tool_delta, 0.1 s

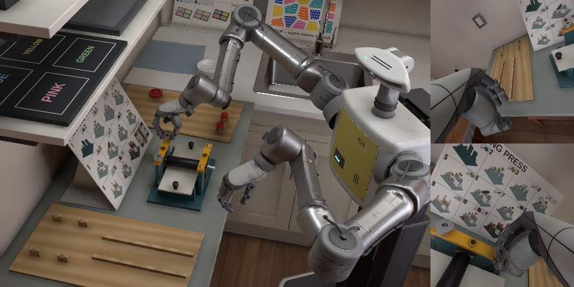R -98 1092 1490, 0 100 -1, -95 1 33, 19, tips 16 33 134, 26 68 135, 7 69 134, -11 46 60. L 120 1052 1134, 0 100 1, 96 0 30, 30, tips 15 -28 134, 25 -74 135, 7 -73 135, -11 -74 131. Base. Camera 1235, 4 60 80, 100 -6 0

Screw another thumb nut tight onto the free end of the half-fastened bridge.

R500502500499499560485t501519494i498491497m499492497r500500500 L500500500500500500499t500500500i499499500m500501500r500500500 B500500500
